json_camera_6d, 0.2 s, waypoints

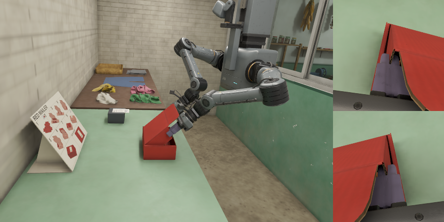R -13 38 1417, -77 63 12, -8 -29 95, 2. L 15 112 1207, -78 62 12, -16 -37 91, 2. Base. Camera 643, 7 -94 -32
{"right": {"position": [-0.013, 0.038, 1.417], "rotation": [-0.633, -0.724, -0.274, -0.082, -0.290, 0.954], "gripper": 0.002}, "left": {"position": [0.015, 0.112, 1.207], "rotation": [-0.610, -0.690, -0.389, -0.161, -0.373, 0.914], "gripper": 0.002}, "base": [0.000, 0.000, 0.000]}

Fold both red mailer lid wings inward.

{"right": {"position": [-0.011, 0.041, 1.418], "rotation": [-0.618, -0.732, -0.287, -0.091, -0.296, 0.951], "gripper": 0.013}, "left": {"position": [0.016, 0.115, 1.208], "rotation": [-0.603, -0.700, -0.382, -0.154, -0.368, 0.917], "gripper": 0.000}, "base": [0.000, 0.000, 0.000]}
